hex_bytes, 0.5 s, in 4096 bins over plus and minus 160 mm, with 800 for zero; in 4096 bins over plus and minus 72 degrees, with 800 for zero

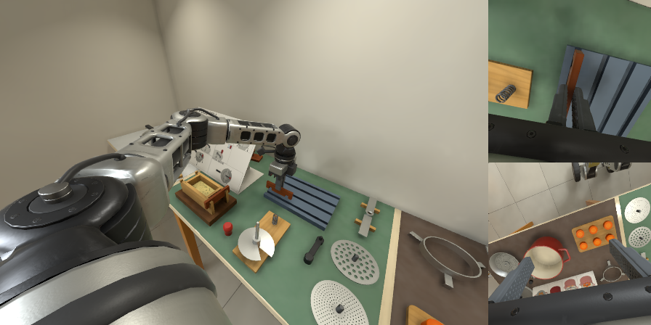R 395 73 -165, 0 100 0, -67 0 74, 110. L 136 423 467, 0 100 0, 64 0 77, 9. Base. Head 48 34. Camera 505, 0 56 83, 100 0 0

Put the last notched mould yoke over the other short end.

800800800800800800000BC85D45517FD7FB5A7FFF800800800800800
